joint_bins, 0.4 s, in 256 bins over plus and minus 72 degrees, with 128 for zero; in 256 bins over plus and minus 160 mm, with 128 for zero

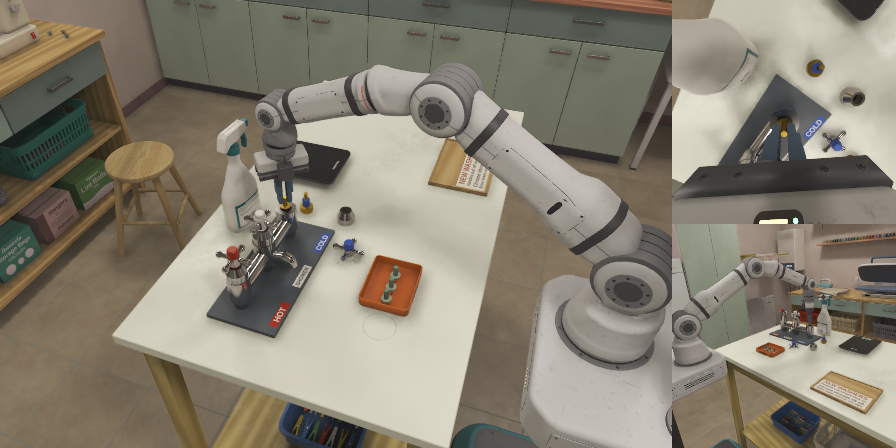R joints 11 55 60 0 65 -141, 750 -131 129, 1 0 -100, -76 -64 0, 9. Torso joints 580. Base. Camera 279 728 900, 28 -70 -66, -93 -36 -1

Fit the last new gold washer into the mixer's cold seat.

128 129 129 128 126 128 15 128 128 128 128
